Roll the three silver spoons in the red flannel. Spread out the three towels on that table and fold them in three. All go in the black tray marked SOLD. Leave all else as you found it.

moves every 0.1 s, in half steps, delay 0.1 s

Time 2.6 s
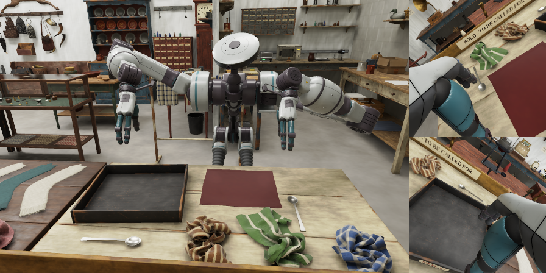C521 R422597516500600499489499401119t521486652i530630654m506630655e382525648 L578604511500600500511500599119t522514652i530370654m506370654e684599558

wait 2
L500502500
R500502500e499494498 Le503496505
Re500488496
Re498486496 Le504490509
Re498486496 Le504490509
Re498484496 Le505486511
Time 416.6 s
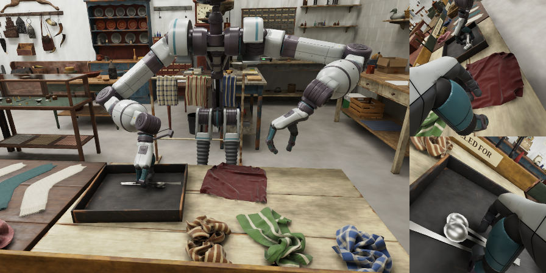C521 R439644494499600498484498401015t524534634i526583635m508554593e371585613 L576611506501600500599499510041t521473653i529411655m506412655e677532585

Rt500502500i501495500
Rt500503500i501495500
Rt500503500i500495500
Rt500503500i500501500
Rt500503500
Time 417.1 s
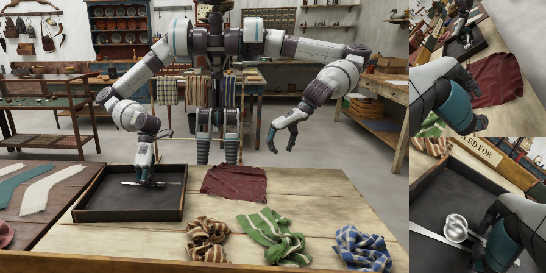C521 R439644494499600498484498401008t524537634i527576635m508554593e371585613 L576611506501600500599499510041t521473653i529411655m506412655e677532585

Rt500503500
Rt500504500
Rt500504500
Rt500504500
Rt500504500
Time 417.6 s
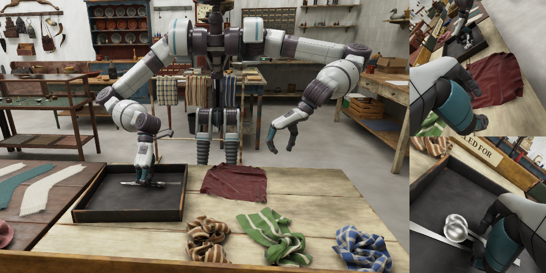C521 R439644494499600498484498401004t524541634i526578635m508554593e371585613 L576611506501600500599499510041t521473653i529411655m506412655e677532585

hold
Rt500503500
Rt500503500
hold
Rt500503499
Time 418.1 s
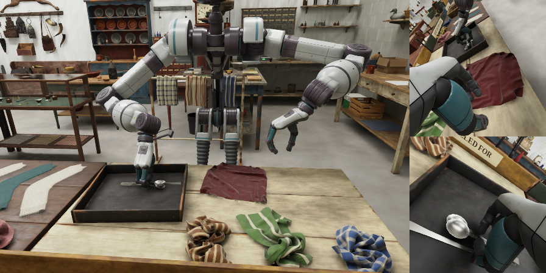C521 R439644494499600498484498401000t524546634i526578635m508554593e371585613 L576611506501600500599499510041t521473653i529411655m506412655e677532585

Rt500503499
Rt500503500
Rt500503500
Rt500498500i500499500
Rt500500499i500496499m500500498
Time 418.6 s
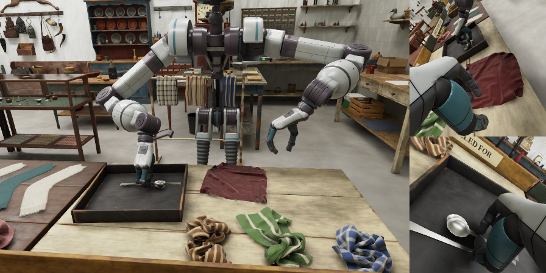C521 R439644494499600498484498401000t524550633i526578635m508554593e371585613 L576611506501600500599499510041t521473653i529411655m506412655e677532585

Rt500499500i500499500m500500501
Rt500503500i500496500m500500501
Ri501496500m500500501
Ri501495500
Rt500500499i500499499
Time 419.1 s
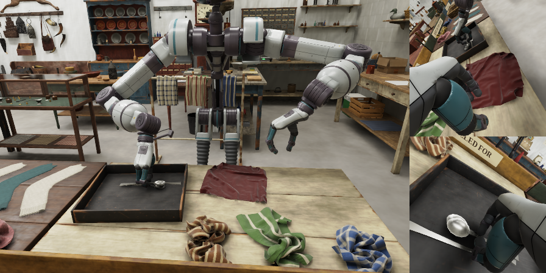C521 R439644494499600498484498401000t524550634i527575636m509554593e371585613 L576611506501600500599499510041t521473653i529411655m506412655e677532585

Rt500502498i500498498m500500497
Rt500503497i500497497m500499496
Rt501503498
Rt501504498m500500496
Ri501497499m500500496
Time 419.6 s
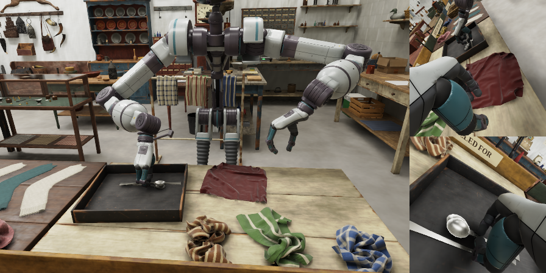C521 R439644494499600498484498401000t524550633i527574635m509554590e371585613 L576611506501600500599499510041t521473653i529411655m506412655e677532585

Rm500500496
Rm500500496
hold
Rm500500496
hold
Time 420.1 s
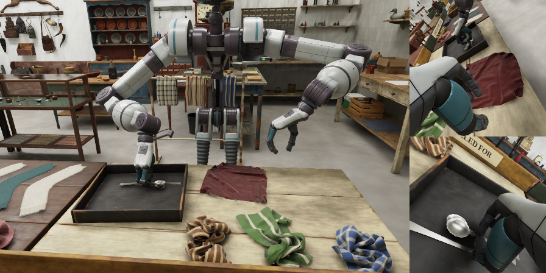C521 R439644494499600498484498401000t524550633i527575635m509554584e371585613 L576611506501600500599499510041t521473653i529411655m506412655e677532585

Rm500501497
hold
hold
Ri500496498m500501498
hold
hold
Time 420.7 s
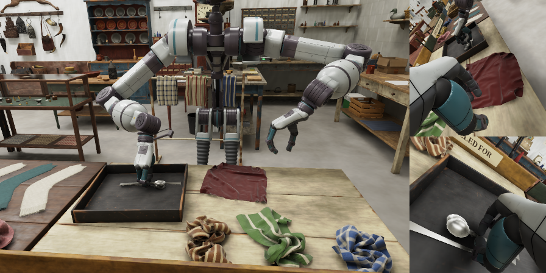C521 R439644494499600498484498401000t524550633i527575635m509555580e371585613 L576611506501600500599499510041t521473653i529411655m506412655e677532585

hold
hold
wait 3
R500498500
R500494500
R500490500
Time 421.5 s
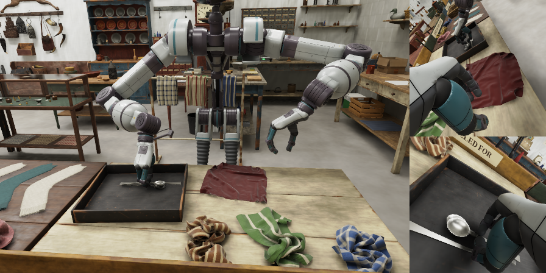C521 R439644494499600498484498401000t524550633i527575635m509556578e371585613 L576611506501600500599499510041t521473653i529411655m506412655e677532585

R500490500
R500490500
R500488500
R500488500
R500488500
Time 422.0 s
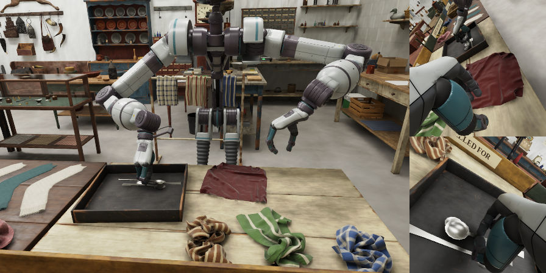C521 R439641494499600498484498401000t524551633i527574635m509556578e370584612 L576611506501600500599499510041t521473653i529411655m506412655e677532585

R500490500
R500494500
R500498500
hold
hold
R503490501 L503500496
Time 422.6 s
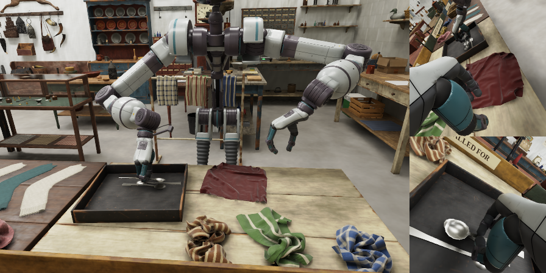C521 R439639494499600498484498401000t524551633i527574635m509556578e370584612 L576611506501600500599499510041t521473653i529411655m506412655e677532585

R507480501 L508500494
R509470500 L514500491500502500500
R512468501 L515500490
R513466500 L516500488501502502500
R513470500 L518500487500502500500
